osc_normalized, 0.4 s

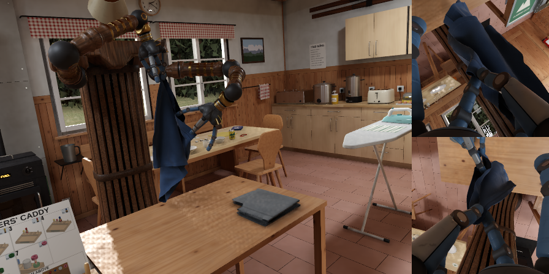R 428 94 1505, 4 25 -97, -57 -79 -23, 0, tips 0 -6 181, 116 0 177, 0 12 183, -116 0 177. L 534 183 1225, -63 -46 -63, 59 -81 1, 0, tips 0 5 180, 116 0 177, -2 -11 184, -116 0 177. Base. Camera 1796 -564 1481, -82 53 -20, 56 82 -10

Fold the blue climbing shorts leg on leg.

[0.019, -0.159, -0.047, -0.006, 0.076, -0.378, 1.00, 0.000, 0.000, 0.000, 0.000, 0.000, 0.000, 0.000, 0.000, 0.000, 0.000, 0.000, 0.000, 0.191, -0.177, 0.057, 0.067, -0.144, -0.108, 1.00, 0.000, 0.000, 0.000, 0.000, 0.000, 0.000, 0.000, 0.000, 0.000, 0.000, 0.000, 0.000, 0.000, 0.000, 0.000]
